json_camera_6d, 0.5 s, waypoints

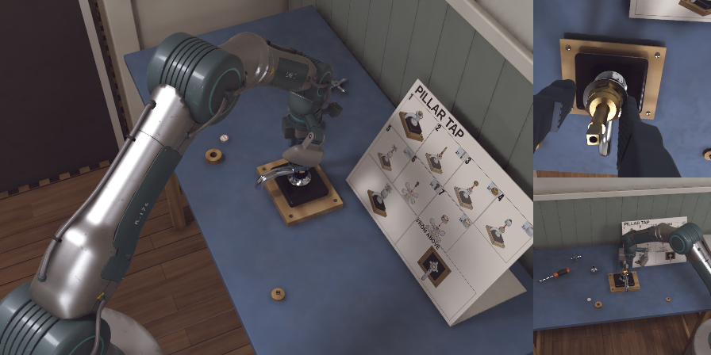R 79 -32 1413, 0 65 76, 19 75 -63, 52. Base. Camera 2000, -1 -64 -77
{"arm": {"position": [0.079, -0.032, 1.413], "rotation": [0.981, -0.148, 0.121, 0.192, 0.749, -0.634], "gripper": 0.052}, "base": [0.000, 0.000, 0.000]}

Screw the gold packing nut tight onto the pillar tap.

{"arm": {"position": [0.078, -0.033, 1.414], "rotation": [0.983, -0.149, 0.111, 0.186, 0.753, -0.632], "gripper": 0.000}, "base": [0.000, 0.000, 0.000]}
